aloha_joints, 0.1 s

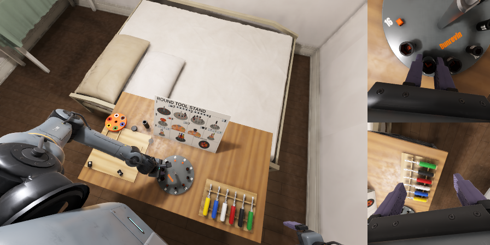R joints 78 82 -108 123 -65 -17 -8, 300 -400 318, 0 0 -100, -71 -71 0, 94. L joints 13 47 -87 95 -8 -35 -143, 189 180 43, 14 -23 -96, -85 -53 0, 26. Torso joints 745. Base. Camera 204 34 1012, 29 22 -93, 61 -79 0
[0.222, 0.826, -1.525, 1.663, -0.146, -0.606, -2.493, 0.27, 1.368, 1.438, -1.884, 2.149, -1.140, -0.295, -0.133, 1.00, 0.745, 0.000, 0.000, 0.000]

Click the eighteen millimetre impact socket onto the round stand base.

[0.220, 0.813, -1.527, 1.635, -0.142, -0.592, -2.496, 0.00, 1.368, 1.438, -1.884, 2.150, -1.141, -0.295, -0.134, 1.00, 0.745, 0.000, 0.000, 0.000]
